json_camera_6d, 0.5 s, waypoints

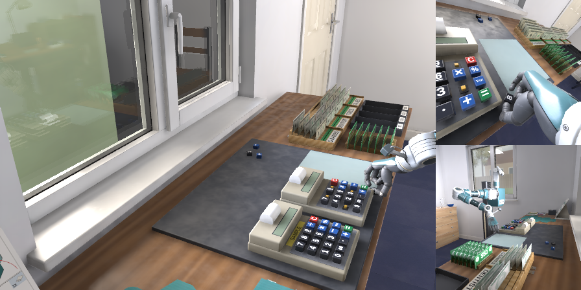R 477 143 1211, -24 90 36, -20 -40 89, 18, tips 17 24 107, 17 70 108, 6 44 74, -10 40 66, -21 39 59. Base. Camera 1413, -1 -91 -42
{"arm": {"position": [0.477, 0.143, 1.211], "rotation": [-0.950, -0.143, -0.279, -0.201, -0.404, 0.892], "gripper": 0.018, "thumb": [0.017, 0.024, 0.107], "index": [0.017, 0.070, 0.108], "middle": [0.006, 0.044, 0.074], "ring": [-0.010, 0.040, 0.066], "little": [-0.021, 0.039, 0.059]}, "base": [0.000, 0.000, 0.000]}

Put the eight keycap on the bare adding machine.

{"arm": {"position": [0.478, 0.144, 1.211], "rotation": [-0.950, -0.142, -0.278, -0.200, -0.405, 0.892], "gripper": 0.011, "thumb": [0.018, 0.029, 0.107], "index": [0.018, 0.065, 0.108], "middle": [0.006, 0.043, 0.073], "ring": [-0.010, 0.040, 0.066], "little": [-0.021, 0.039, 0.059]}, "base": [0.000, 0.000, 0.000]}
